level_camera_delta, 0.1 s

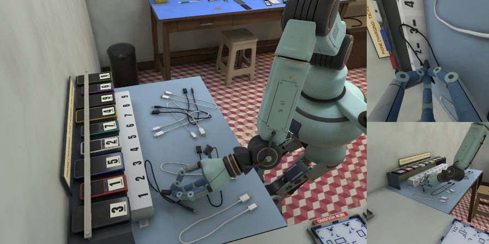R -19 629 433, -88 44 -16, 46 74 -49, 0, tips 0 -8 147, 7 3 147, -6 2 147. Base. Camera 672, 0 66 75, 100 0 0

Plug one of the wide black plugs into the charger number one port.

R498504498522474511500t500505497i493496496m509496495 B500500500
